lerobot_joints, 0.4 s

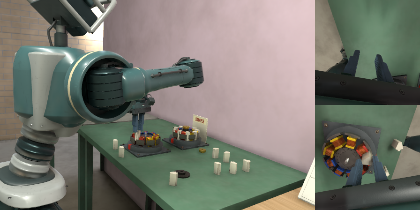R joints 98 4 -100 93 -82 81 -12, 387 67 925, 0 0 -100, -98 -17 0, 24. L joints 117 71 -119 108 -83 84 -89, 417 367 952, 0 0 -100, 84 -54 1, 35. Torso joints 365. Base. Camera -286 -784 1206, 67 73 -16, 74 -67 5
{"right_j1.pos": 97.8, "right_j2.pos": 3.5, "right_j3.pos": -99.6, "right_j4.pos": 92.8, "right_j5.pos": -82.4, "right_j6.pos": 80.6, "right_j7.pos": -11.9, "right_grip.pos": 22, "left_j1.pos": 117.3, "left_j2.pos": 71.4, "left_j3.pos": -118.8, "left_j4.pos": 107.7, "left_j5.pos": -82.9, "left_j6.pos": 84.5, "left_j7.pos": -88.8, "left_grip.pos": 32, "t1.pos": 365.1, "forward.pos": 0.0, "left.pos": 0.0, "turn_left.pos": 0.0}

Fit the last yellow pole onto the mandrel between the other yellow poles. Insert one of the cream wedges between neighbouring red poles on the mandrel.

{"right_j1.pos": 96.5, "right_j2.pos": 3.3, "right_j3.pos": -100.9, "right_j4.pos": 92.7, "right_j5.pos": -83.7, "right_j6.pos": 79.4, "right_j7.pos": -11.7, "right_grip.pos": 0, "left_j1.pos": 117.2, "left_j2.pos": 71.4, "left_j3.pos": -118.8, "left_j4.pos": 107.7, "left_j5.pos": -82.8, "left_j6.pos": 84.5, "left_j7.pos": -88.9, "left_grip.pos": 32, "t1.pos": 364.8, "forward.pos": -0.2, "left.pos": -0.2, "turn_left.pos": 0.0}
